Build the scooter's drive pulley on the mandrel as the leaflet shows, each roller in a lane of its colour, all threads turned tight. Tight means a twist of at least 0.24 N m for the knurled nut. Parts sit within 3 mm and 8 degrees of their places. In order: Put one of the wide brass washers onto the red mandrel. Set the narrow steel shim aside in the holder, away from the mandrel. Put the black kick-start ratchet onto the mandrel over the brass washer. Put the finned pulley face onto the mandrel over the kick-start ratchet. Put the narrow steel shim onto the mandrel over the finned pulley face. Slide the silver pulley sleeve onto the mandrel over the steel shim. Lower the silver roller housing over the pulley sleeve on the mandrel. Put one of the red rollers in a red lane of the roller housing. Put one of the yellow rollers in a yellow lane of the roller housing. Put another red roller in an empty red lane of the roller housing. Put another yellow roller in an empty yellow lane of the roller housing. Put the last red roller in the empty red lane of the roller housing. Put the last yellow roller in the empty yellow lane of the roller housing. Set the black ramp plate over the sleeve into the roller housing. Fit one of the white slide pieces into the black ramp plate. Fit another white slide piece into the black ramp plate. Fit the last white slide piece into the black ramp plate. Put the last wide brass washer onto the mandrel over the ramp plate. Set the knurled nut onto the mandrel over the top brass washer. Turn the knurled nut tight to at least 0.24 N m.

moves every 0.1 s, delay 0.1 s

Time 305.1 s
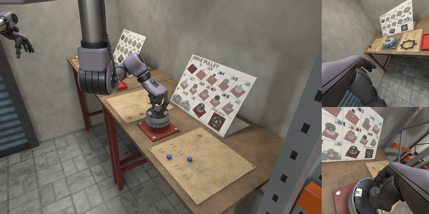C531 R498624456500600501591501458024t511525624i522562625m505567625r488542557l473539552e454562388 L307589546500600500493500400096t515512623i526395624m505394625r484394622l460398603e319549443

R499501497499516500500
Rt504525491m500481492r500501500l500501500
R496501494499502501500t499522492i499487496m500477490
hold
Rt498515495i499491497m500482493
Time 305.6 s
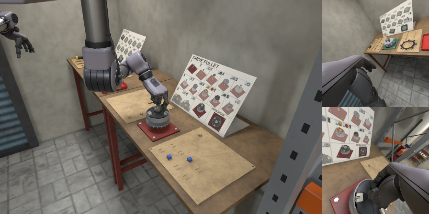C531 R499624457501600501582500443011t521535622i521556624m505566625r488543556l472540551e456563393 L308589546500600500493500400096t515512623i526395624m505394625r484394622l460398603e319549443

R495502495499498501500t499506498i500498499m500494498
R495502495499495501500t500502499i500501500m500499500
Rt500502499m500500499
Rt499501499i500500499m500500499
Rm500500499
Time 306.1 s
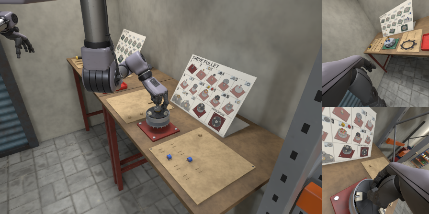C531 R499624457500600501585500447016t523534622i522560624m505569626r488543556l472540551e456563392 L308589546500600500493500400096t515512623i526395624m505394625r484394622l460398603e319549443

Rt499499500i500501499m500501500
Rt498494500i501506499m500505499r500499501l500499501
Rt494486501i501514500m500509499r500498504l500499504
Rt491482502i502518501m500509500r500497507l501498505
R499500498500499500500t490483501i501513501m500504500r500498507l501498506
R500500500t495493501i500504501m500499500r500499505l500499504
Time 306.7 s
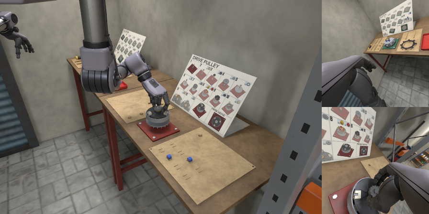C531 R498625455500600500585500447046t515517624i523577625m505578625r489540562l473538556e455563391 L307589546500600500493500400096t515512623i526395624m505394625r484394622l460398603e319549443

R500500500t499501501m500498500r500500503l500499503
R500497500t501504501r500500502
R500492500i500499500l500500501
R500486501r500500501
R500481500t501498500i500502500m500502500
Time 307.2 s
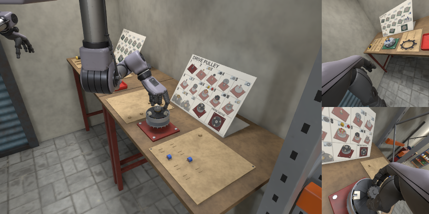C531 R498622456500600501585500447044t514518625i523576625m505576625r489540566l473538559e455563391 L307589546500600500493500400096t515512623i526395624m505394625r484394622l460398603e319549443

R500476500t501495500i501505500m500506500
R500472500t500491500i501509500m500509500
R499474498t500489500i501510500m500510500
R497478495t500491500i501508500m500508500
R493482489
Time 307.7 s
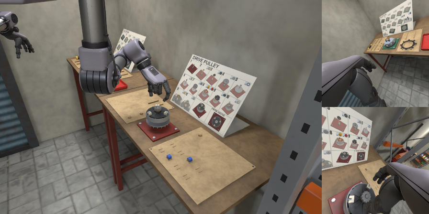C531 R497609455500600501585500447066t515507625i524587625m505587625r489540566l473538559e454563389 L307589546500600500493500400096t515512623i526395624m505394625r484394622l460398603e319549443

R491484486i500502500
R490486485
R491489487
R494493490
R496496494
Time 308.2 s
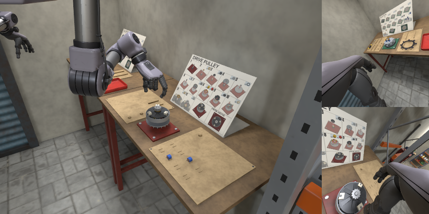C531 R493602448500600501585500447070t515504625i524589625m505589625r489540566l473538559e449561383 L307589546500600500493500400096t515512623i526395624m505394625r484394622l460398603e319549443

hold
R499500499
hold
hold
hold
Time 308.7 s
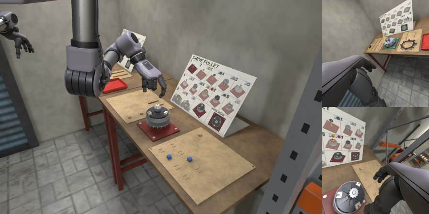C531 R492602447500600500585500447070t515504625i524589625m505589625r489540566l473538559e448561383 L307589546500600500493500400096t515512623i526395624m505394625r484394622l460398603e319549443

hold
hold
hold
hold
hold
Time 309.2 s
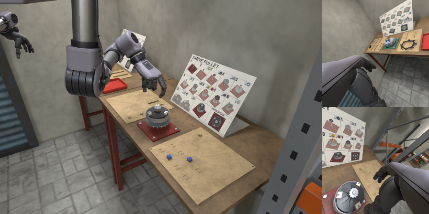C531 R492602447500600501585500447070t515504625i524589625m505589625r489540566l473538559e448561383 L307589546500600500493500400096t515512623i526395624m505394625r484394622l460398603e319549443

done
